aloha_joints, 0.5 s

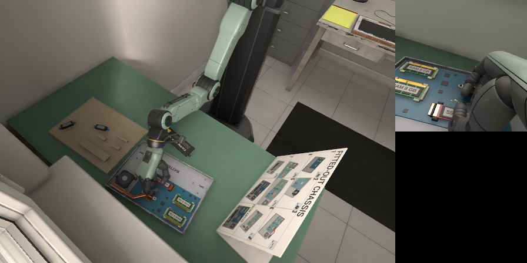R joints 4 26 86 20 -67 9, 775 66 11, 15 41 -90, 99 -10 12, 7, tips 24 39 126, 24 77 130, 8 52 89, -13 48 79. Torso joints 514. Base. Camera 991 291 836, -52 -24 -82, -51 86 7
[0.063, 0.451, 1.507, 0.352, -1.161, 0.155, 0.06, 0.024, 0.039, 0.126, 0.024, 0.077, 0.130, 0.008, 0.052, 0.089, -0.013, 0.048, 0.079, 0.514, 0.000, 0.000, 0.000]

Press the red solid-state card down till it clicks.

[0.098, 0.409, 1.637, 0.366, -1.254, 0.155, 0.11, 0.020, 0.033, 0.131, 0.024, 0.077, 0.130, 0.008, 0.052, 0.089, -0.013, 0.048, 0.079, 0.514, 0.000, 0.000, 0.000]
